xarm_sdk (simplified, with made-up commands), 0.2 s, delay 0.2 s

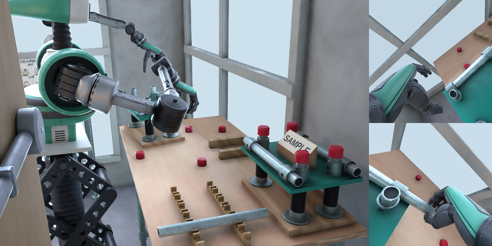R 480 18 158, 0 0 -100, 100 3 0, 21, tips 15 30 124, 21 66 125, 3 65 126, -12 60 122, -28 61 110. L 463 349 282, 0 1 -100, -99 16 0, 87, tips 15 4 124, 24 -98 125, 6 -98 125, -10 -41 66, -21 -39 59. Base. Camera -53 -1271 566, 36 88 -32, 92 -39 -3
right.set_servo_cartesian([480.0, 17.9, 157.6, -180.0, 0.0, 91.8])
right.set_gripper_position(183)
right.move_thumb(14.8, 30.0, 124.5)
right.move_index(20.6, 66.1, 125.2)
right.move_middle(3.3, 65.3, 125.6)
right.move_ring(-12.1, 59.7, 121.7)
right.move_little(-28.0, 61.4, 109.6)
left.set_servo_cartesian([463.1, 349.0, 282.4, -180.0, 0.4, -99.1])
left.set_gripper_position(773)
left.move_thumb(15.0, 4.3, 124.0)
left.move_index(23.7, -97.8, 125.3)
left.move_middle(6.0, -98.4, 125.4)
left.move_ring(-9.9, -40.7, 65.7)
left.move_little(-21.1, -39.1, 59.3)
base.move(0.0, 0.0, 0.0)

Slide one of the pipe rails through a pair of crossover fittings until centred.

right.set_servo_cartesian([479.7, 30.2, 157.1, -180.0, 0.0, 91.7])
right.set_gripper_position(54)
right.move_thumb(16.4, 41.7, 121.6)
right.move_index(20.4, 60.2, 123.6)
right.move_middle(3.8, 59.6, 123.8)
right.move_ring(-12.1, 59.6, 121.8)
right.move_little(-28.0, 61.2, 109.5)
left.set_servo_cartesian([463.2, 349.3, 282.3, -180.0, 0.4, -99.1])
left.set_gripper_position(779)
left.move_thumb(14.7, 5.3, 124.6)
left.move_index(23.7, -98.1, 125.2)
left.move_middle(6.5, -98.8, 125.4)
left.move_little(-21.6, -39.1, 59.5)
